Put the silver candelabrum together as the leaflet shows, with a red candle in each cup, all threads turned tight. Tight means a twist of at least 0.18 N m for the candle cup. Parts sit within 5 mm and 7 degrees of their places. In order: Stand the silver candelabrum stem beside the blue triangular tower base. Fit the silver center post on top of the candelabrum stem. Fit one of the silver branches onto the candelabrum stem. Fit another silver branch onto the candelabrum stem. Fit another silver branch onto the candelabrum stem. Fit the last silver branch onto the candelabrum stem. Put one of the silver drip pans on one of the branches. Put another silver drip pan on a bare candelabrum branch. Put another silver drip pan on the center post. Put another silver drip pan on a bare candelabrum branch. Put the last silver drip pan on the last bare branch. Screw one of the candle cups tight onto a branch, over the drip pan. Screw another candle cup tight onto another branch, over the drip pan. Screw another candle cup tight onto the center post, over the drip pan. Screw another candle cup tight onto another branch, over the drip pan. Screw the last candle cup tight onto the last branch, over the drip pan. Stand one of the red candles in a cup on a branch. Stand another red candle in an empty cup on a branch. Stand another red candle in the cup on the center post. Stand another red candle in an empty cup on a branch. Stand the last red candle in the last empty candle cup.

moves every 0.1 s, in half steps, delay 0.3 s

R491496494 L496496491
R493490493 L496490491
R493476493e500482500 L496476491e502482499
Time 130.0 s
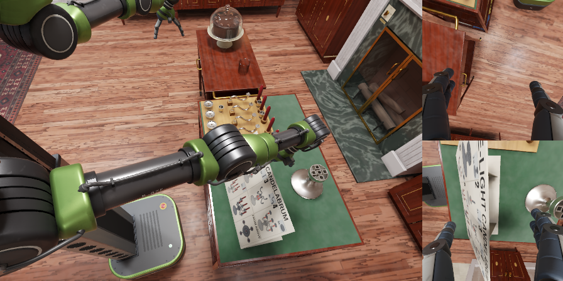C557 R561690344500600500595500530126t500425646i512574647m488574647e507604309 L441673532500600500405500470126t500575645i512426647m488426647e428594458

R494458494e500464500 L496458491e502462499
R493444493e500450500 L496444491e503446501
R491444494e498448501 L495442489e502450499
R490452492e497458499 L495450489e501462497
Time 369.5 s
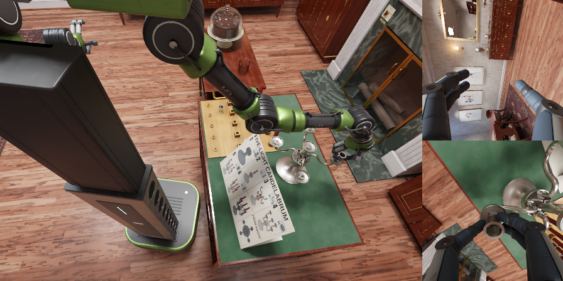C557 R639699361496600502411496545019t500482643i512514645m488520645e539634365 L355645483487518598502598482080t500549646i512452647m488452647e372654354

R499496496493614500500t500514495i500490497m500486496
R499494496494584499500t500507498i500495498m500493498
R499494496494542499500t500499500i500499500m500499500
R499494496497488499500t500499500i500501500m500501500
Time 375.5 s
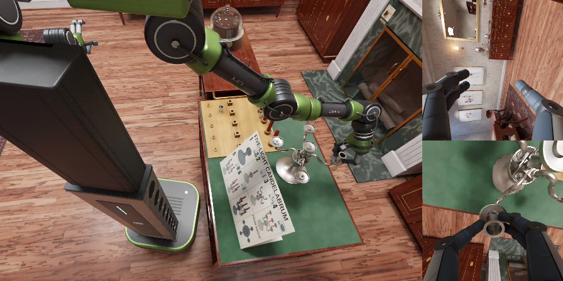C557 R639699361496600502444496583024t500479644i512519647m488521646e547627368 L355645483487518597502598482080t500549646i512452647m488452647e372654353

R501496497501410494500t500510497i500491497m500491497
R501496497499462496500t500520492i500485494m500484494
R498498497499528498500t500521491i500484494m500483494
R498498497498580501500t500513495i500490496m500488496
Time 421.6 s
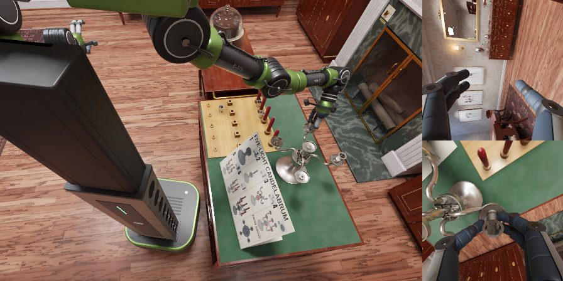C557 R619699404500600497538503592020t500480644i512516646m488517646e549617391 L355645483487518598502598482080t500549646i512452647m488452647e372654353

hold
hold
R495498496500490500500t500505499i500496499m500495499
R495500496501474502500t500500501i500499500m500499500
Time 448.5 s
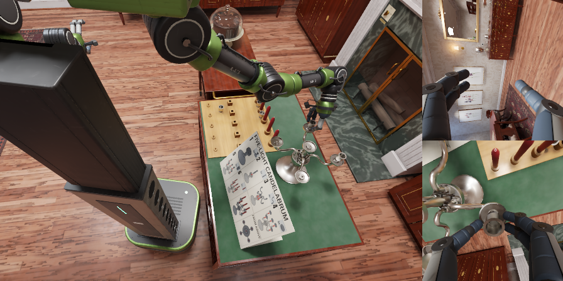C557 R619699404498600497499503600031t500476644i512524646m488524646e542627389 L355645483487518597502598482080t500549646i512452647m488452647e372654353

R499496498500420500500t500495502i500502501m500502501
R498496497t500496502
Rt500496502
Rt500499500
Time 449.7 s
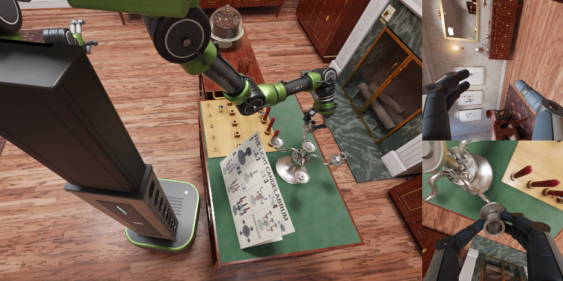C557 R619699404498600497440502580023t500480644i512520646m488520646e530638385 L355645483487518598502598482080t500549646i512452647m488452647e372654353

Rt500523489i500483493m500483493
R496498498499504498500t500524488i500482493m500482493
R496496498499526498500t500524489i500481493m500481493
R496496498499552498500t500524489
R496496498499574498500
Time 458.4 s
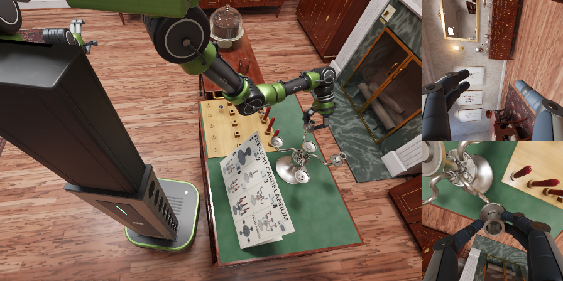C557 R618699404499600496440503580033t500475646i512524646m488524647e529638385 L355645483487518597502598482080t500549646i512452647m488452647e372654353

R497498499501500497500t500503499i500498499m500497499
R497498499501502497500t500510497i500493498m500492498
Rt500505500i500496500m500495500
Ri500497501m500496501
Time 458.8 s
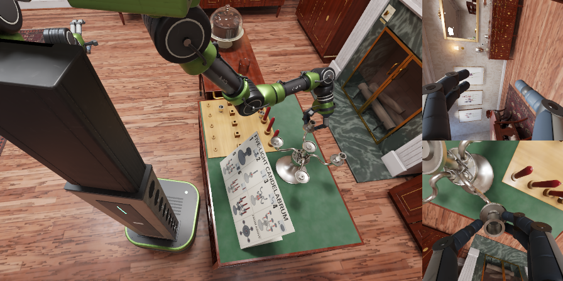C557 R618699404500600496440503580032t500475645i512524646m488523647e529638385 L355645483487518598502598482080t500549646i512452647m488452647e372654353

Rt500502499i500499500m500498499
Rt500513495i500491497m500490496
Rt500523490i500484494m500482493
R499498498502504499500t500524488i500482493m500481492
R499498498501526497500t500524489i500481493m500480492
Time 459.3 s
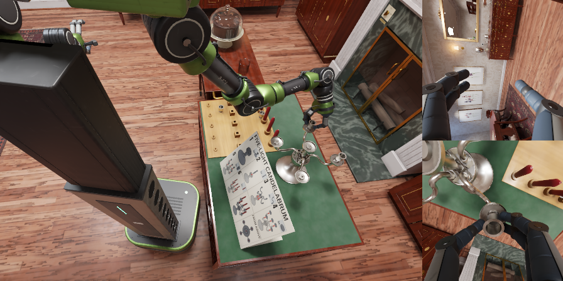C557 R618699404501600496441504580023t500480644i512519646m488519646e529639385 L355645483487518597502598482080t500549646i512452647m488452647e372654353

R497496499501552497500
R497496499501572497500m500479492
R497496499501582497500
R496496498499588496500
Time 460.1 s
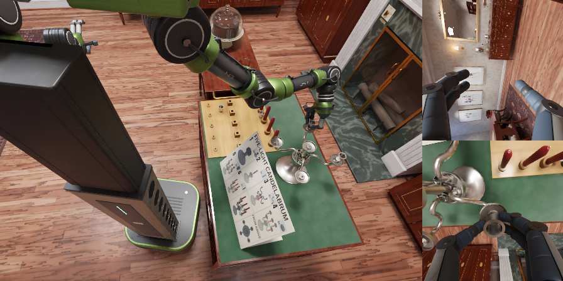C557 R618699404501600496496504600020t500482644i512518645m488519646e538630389 L355645483487518598502598482080t500549646i512452647m488452647e372654353

hold
R497496499t500518493i500486495m500484494
Rt500515494i500488496m500486495
Rt500508497i500494498m500493498
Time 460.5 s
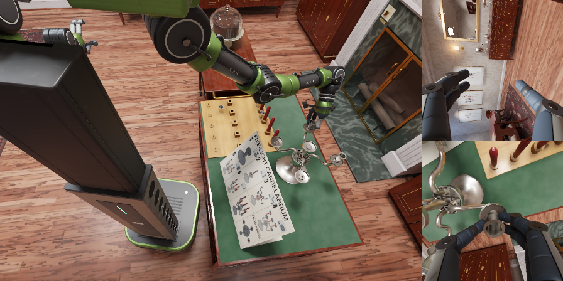C557 R618699404501600496510504599020t500482644i512518645m488519646e541627390 L355645483487518598502598482080t500549646i512452647m488452647e372654353

Rt500501500i500499500m500499500
Rt500499500i500501500m500501500
Rt500498500i500502500m500503500
Rt500498500i500504500m500504500
Rt500494500i500507500m500507500
Rt500493500i500507500m500506500
Rt500494501
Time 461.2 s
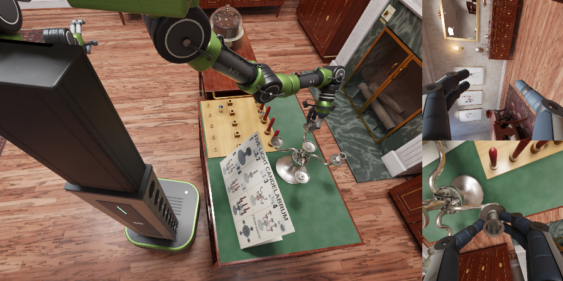C557 R618699404501600496511504599026t500478644i512521646m488522646e541627390 L355645483487518597502598482080t500549646i512452647m488452647e372654353

Ri500503501m500502500
hold
Rm500501500
hold
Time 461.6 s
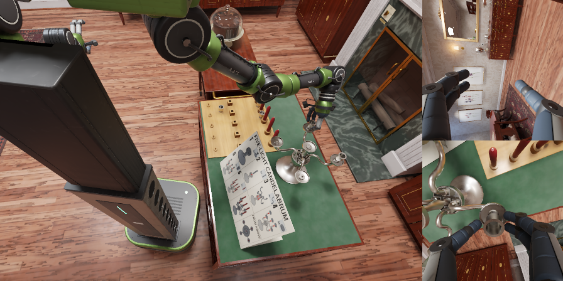C557 R618699404501600496511504599041t500471645i512529647m488528646e541627390 L355645483487518597502598482080t500549646i512452647m488452647e372654353

hold
R499498498500492500500t500503500i500497500m500498500
R499498498500476500500t500510498i500492498m500493499
R499498498500440500500t500501500i500498500m500499500
R499498498499412503500t500510497i500492498m500492498
R496498498498424501500t500498501i500500501m500500501
R498496497498454501500t500505499i500496499m500496499
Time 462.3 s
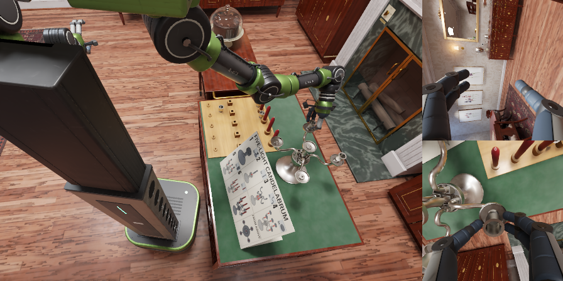C557 R618699404501600496498504600031t500477645i512524646m488524646e539629389 L355645483487518597502598482080t500549646i512452647m488452647e372654353

Rt500496502i500502501m500502501
hold
hold
hold
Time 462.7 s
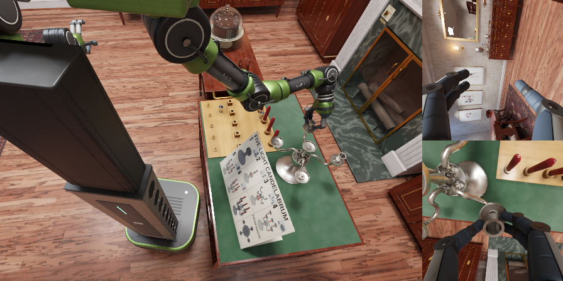C557 R618699404501600496465504594027t500478645i512521646m488522646e533635387 L355645483487518597502598482080t500549646i512452647m488452647e372654353

Rt500503499i500499500m500499500
R496496498500502500500t500509497i500494498m500494498
Rt500505500i500495500m500496500
Rt500503501m500496501
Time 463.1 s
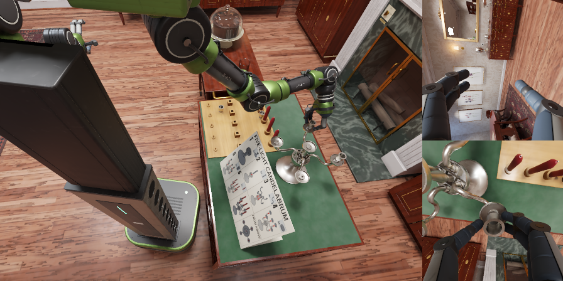C557 R618699404501600496464504593031t500476646i512523647m488523646e533635387 L355645483487518597502598482080t500549646i512452647m488452647e372654353

Rt500500501i500499500m500501500
Rt500511495i500492497m500493497
Rt500521490i500484494m500485494
R497498499500504500500t500525487i500480492m500481493
R497498499499526498500t500523488
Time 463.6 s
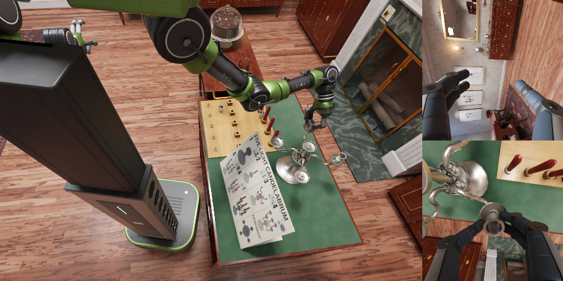C557 R618699404501600496465504594024t500480646i512520647m488520646e533635387 L355645483487518597502598482080t500549646i512452647m488452647e372654353

R497496499501550497500t500523489i500479492m500481493
R497496499501568497500
R497496499501572497500
R496496498499554498500
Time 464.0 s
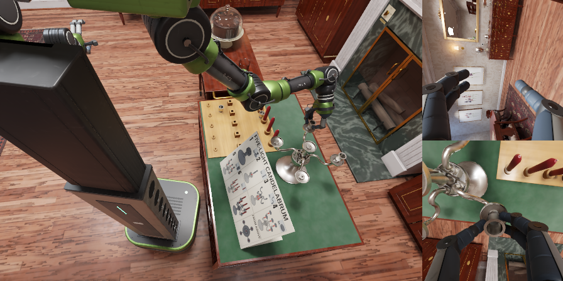C557 R618699404500600496472504596019t500483644i512519646m488519645e535633388 L355645483487518598502598482080t500549646i512452647m488452647e372654353

hold
hold
R497496499500504500500
hold
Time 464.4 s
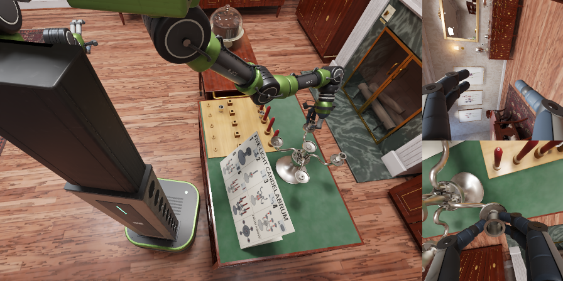C557 R618699404500600496507504600019t500483644i512519646m488518645e541627390 L355645483487518598502598482080t500549646i512452647m488452647e372654353

hold
hold
Rt500512495i500489496m500490497
Rt500500501i500499500m500499500
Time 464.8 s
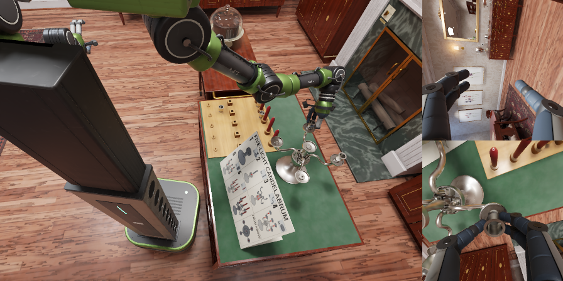C557 R618699404500600496510504599019t500483644i512519646m488518645e542626390 L355645483487518598502598482080t500549646i512452647m488452647e372654353

Rt500499500i500501500m500501500
Rt500498500i500503500m500503500
Rt500498499i500504500m500504500
Rt500493500i500507500m500507500
Rt500492500
Rt500494501m500505501
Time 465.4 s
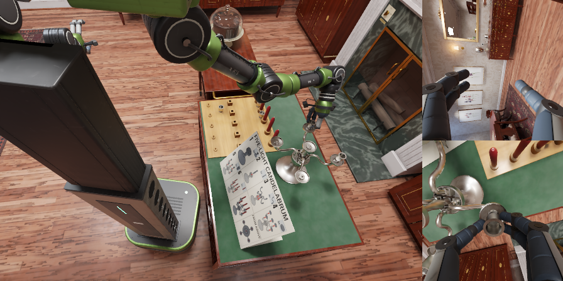C557 R618699404500600496510504599025t500479645i512521646m488521646e542626390 L355645483487518597502598482080t500549646i512452647m488452647e372654353

Rt500497501i500502500
hold
Ri500501500
hold
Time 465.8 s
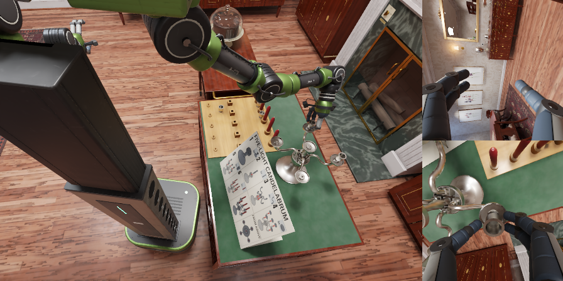C557 R618699404500600496510504599040t500471645i512528646m488528647e542626390 L355645483487518597502598482080t500549646i512452647m488452647e372654353

hold
R498498497500492500500t500503500i500498500m500498500
R499498498500478500500t500510497i500493498m500492498
R499498498501442502500t500502500i500499500m500499500
R499496498499412503500t500509498i500493499m500492499
R496496498499422503500t500498501i500500501m500500501
Rt500505499i500496500m500496499
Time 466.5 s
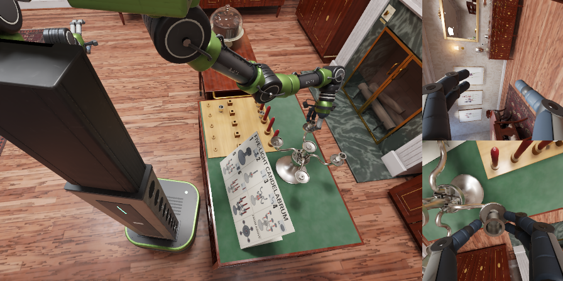C557 R618699404500600496503504600031t500477644i512524645m488524646e539629389 L355645483487518597502598482080t500549646i512452647m488452647e372654353

Rt500496502i500502501m500503501
R499498498499494498500t500497501
Rt500496501
Rm500501500
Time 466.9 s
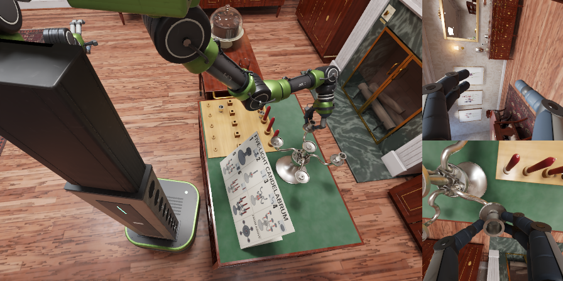C557 R618699404500600496465504594026t500479644i512522646m488521646e533634387 L355645483487518597502598482080t500549646i512452647m488452647e372654353

hold
R496498498500502500500t500503499i500498499m500498499
Rt500511497i500492498m500491498
R498498497500504500500t500504500i500496500m500495500
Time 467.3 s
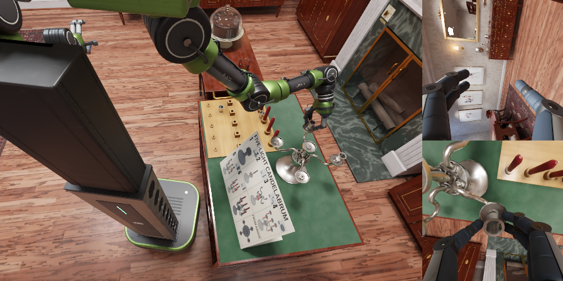C557 R618699404501600495464505593032t500475645i512524646m488524647e533635387 L355645483487518597502598482080t500549646i512452647m488452647e372654353

Rt500502501i500497501m500497501
Rt500503500i500498500m500498500
Rt500514494i500490496m500490496
Rt500523489i500483493m500482493
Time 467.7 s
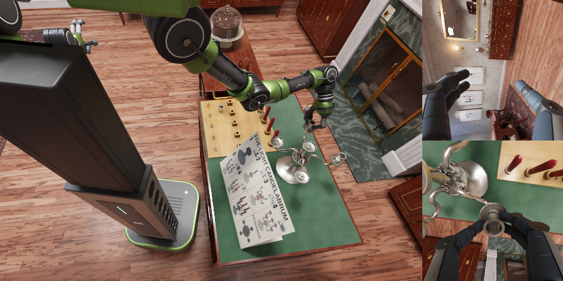C557 R618699404501600495465505594024t500480645i512520646m488520647e533634387 L355645483487518598502598482080t500549646i512452647m488452647e372654353

Rt500523488i500482493m500481492
R497496499502512499500t500524489i500481493m500480492
R497496499501536497500t500523489i500480493
R497496499501560497500
R496496498501574497500
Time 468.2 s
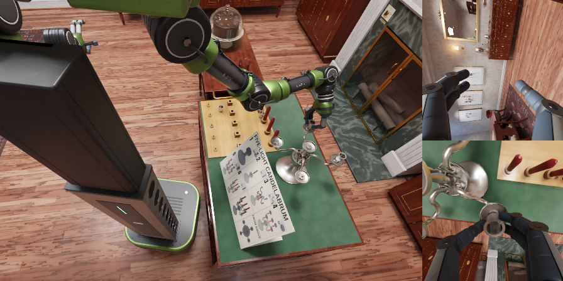C557 R618699404500600495466504594019t500483644i512519646m488519646e534634387 L355645483487518598502598482080t500549646i512452647m488452647e372654353

R496496498501566497500
R496496498499542498500
hold
hold
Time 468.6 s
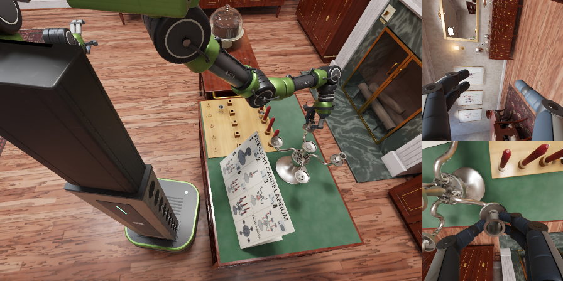C557 R618699404501600496497504600019t500483644i512519646m488518646e540628389 L355645483487518598502598482080t500549646i512452647m488452647e372654353

hold
hold
R499496498t500517493i500485495m500485495
Rt500506498i500495499m500495499
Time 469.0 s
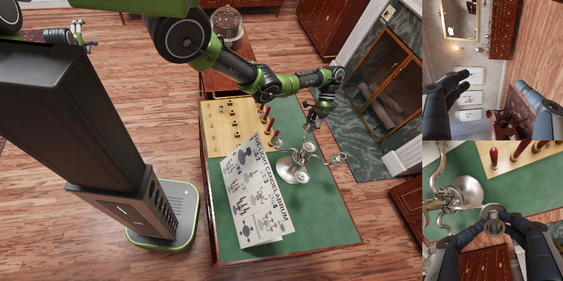C557 R618699404501600496510504599019t500483644i512519646m488518646e541627390 L355645483487518598502598482080t500549646i512452647m488452647e372654353

Rt500499500i500501500m500501500
Rt500498500i500502500m500502500
Rt500498500i500503500m500503500
Rt500497500i500504500m500504500
Rt500492500i500507500m500507500
Rt500493501
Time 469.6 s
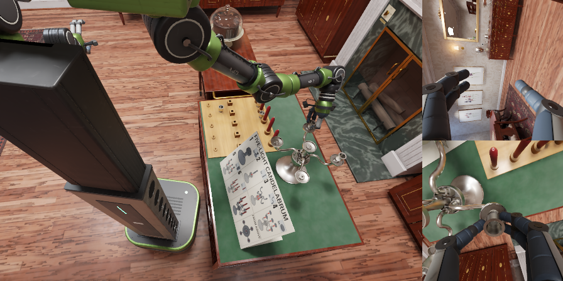C557 R618699404500600495510504599024t500480644i512521646m488521646e542626390 L355645483487518597502598482080t500549646i512452647m488452647e372654353

Rt500494501
hold
Rm500501500
hold
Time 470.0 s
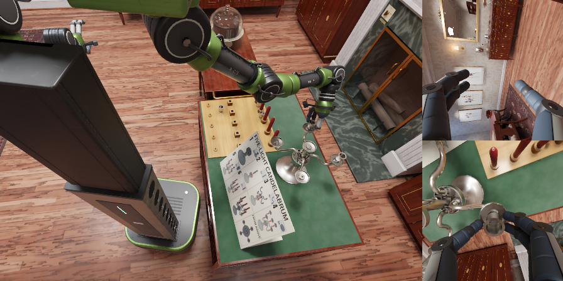C557 R618699404501600495510505599038t500473645i512527646m488527646e542626390 L355645483487518598502598482080t500549646i512452647m488452647e372654353

hold
R497498499500492500500t500502500i500499500m500498500
R497498499500478500500t500510498i500493499m500493499
R497498499501448502500t500501500i500499500m500499500
R499498498499418503500t500510497i500492498m500492498
R499498498499396503500t500499501i500499501m500500501
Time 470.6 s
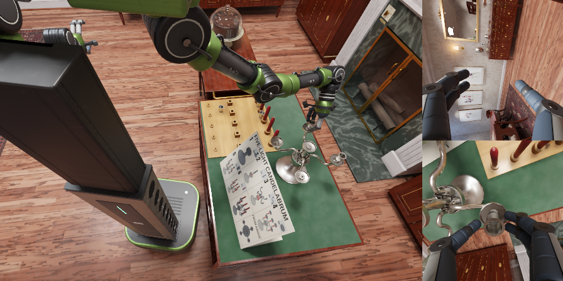C557 R618699404501600495506504600036t500474645i512526646m488526646e541627390 L355645483487518597502598482080t500549646i512452647m488452647e372654353

R499496498498394504500t500506499i500495499m500496499
R498496497498422501500t500496502i500502501m500502501
R498496497498456501500
Rt500495501
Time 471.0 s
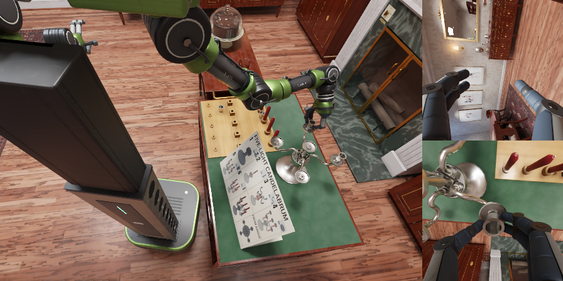C557 R618699404500600496456504590027t500478644i512522646m488522646e532636387 L355645483487518597502598482080t500549646i512452647m488452647e372654353

Rt500498500
hold
hold
R496498498501502497500t500502500i500499500m500499500
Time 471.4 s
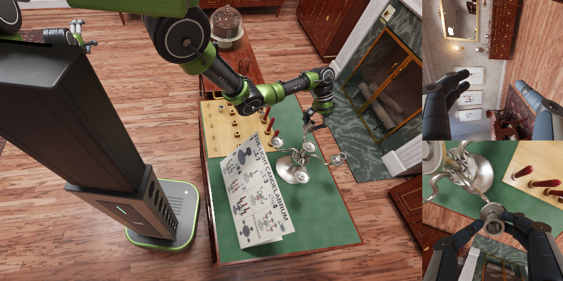C557 R618699404500600495440504580032t500474645i512524646m488523646e529638385 L355645483487518597502598482080t500549646i512452647m488452647e372654353

Rt500509497i500493498m500493498
Rt500505500i500496500m500496500
Rt500503501i500497501m500496501
Rt500503500i500498500m500498500
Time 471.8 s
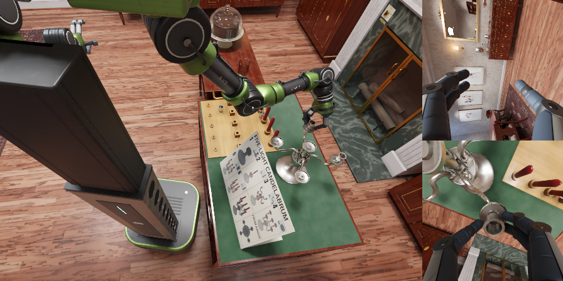C557 R618699404501600495440504580028t500477645i512522646m488522646e528639385 L355645483487518598502598482080t500549646i512452647m488452647e372654353

Rt500513494i500490496m500490496
Rt500523489i500482493m500482493
R499498498502506499500t500523488i500482492m500481492
R499496498502528499500t500523489i500481492m500480492
R497496499501552497500i500481493
